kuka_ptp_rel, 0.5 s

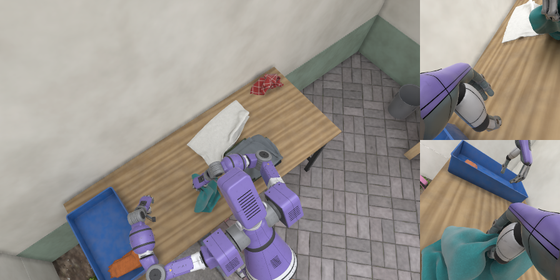R joints 86 25 -62 113 65 -75 7, 433 60 177, -1 0 -100, 33 94 0, 2, tips 5 38 123, 22 53 124, 4 58 125, -12 57 121. L joints 91 77 -62 96 100 -61 -26, 511 356 204, -1 0 -100, -77 64 1, 41, tips 15 -19 124, 21 -75 126, 4 -75 125, -12 -75 122. Torso joints 426. Base. Camera -87 275 1983, 37 -22 -90, -59 -80 -5

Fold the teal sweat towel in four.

R: PTP_REL {A1 -2.02, A2 -7.89, A3 -4.06, A4 -9.86, A5 -6.27, A6 4.35, A7 -1.48}
R: GRIP(0.0)
